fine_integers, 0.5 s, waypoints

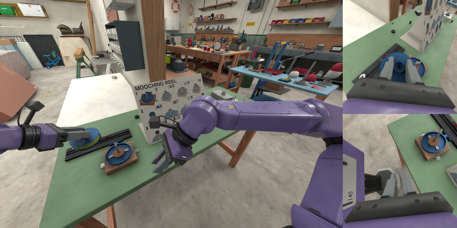R 333 -28 162, -1 58 -81, 100 1 0, 18. L 530 236 176, 59 -55 -59, -68 -73 0, 34. Base. Camera 135 -21 495, 79 -20 -58, -25 -97 0
33329,-2764,16217,-18511,-18711,-5935,1832,53007,23629,17589,23639,-9281,11980,3360,0,0,0

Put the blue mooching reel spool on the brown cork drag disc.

33312,-2776,16218,-18520,-18720,-5934,1832,50685,13376,15686,23407,-9476,11844,2504,1,0,-2
